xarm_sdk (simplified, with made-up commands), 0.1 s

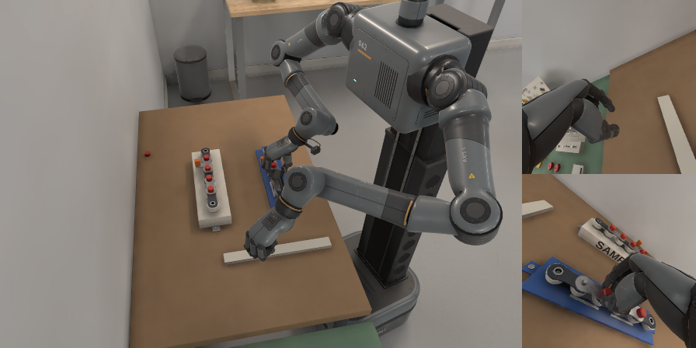R 357 -120 62, 3 -1 -100, 93 -36 3, 12, tips 17 32 123, 25 61 124, 6 61 124, -14 43 56. L 561 200 155, 0 0 -100, -99 -17 0, 13, tips 16 -26 123, 25 -67 125, 6 -44 75, -13 -40 66. Base. Camera 822 764 1012, -30 -66 -69, -90 43 -2
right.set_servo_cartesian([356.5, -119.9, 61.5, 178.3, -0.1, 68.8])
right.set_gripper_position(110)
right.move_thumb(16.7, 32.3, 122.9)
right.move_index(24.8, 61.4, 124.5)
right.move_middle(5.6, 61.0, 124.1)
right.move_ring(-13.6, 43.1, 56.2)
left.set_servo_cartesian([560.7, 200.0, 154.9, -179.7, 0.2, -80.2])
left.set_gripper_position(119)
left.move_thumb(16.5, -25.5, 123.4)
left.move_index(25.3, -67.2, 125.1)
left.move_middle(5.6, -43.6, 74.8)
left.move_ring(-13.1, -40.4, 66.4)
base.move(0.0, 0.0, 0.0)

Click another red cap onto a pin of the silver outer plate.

right.set_servo_cartesian([356.5, -119.6, 62.3, 178.3, -0.1, 68.8])
right.set_gripper_position(125)
right.move_thumb(16.7, 31.3, 122.9)
right.move_index(24.8, 62.4, 124.5)
right.move_middle(5.6, 63.0, 124.1)
right.move_ring(-13.4, 42.6, 56.6)
left.set_servo_cartesian([560.7, 200.1, 154.6, -179.8, 0.2, -80.2])
left.move_thumb(16.4, -26.2, 123.7)
left.move_index(25.2, -66.5, 125.3)
left.move_middle(5.6, -43.5, 74.8)
left.move_ring(-13.3, -40.4, 66.5)
base.move(0.1, 0.0, 0.0)
